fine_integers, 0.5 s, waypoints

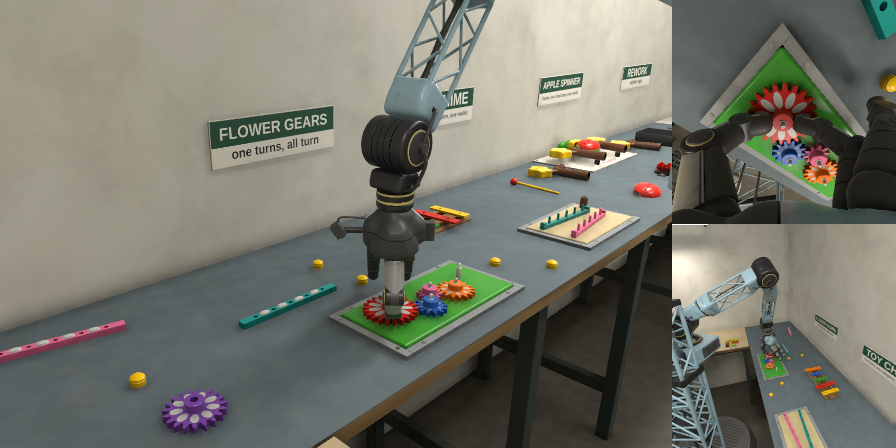R 512 -289 31, -1 -3 -100, -24 -97 3, 24, tips 0 -26 158, 30 111 167, 0 21 161, -30 111 168. Base. Camera 765 534 478, -18 -93 -33, -98 19 0
51217,-28948,3059,30847,-3775,-81,2392,0,-2645,15811,3034,11119,16725,0,2077,16083,-3034,11067,16755,0,0,0

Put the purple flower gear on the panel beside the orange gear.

52953,-27927,6673,30682,-3387,664,3593,0,-3179,15808,3034,12117,16027,0,2798,15986,-3034,12064,16057,-1,0,0
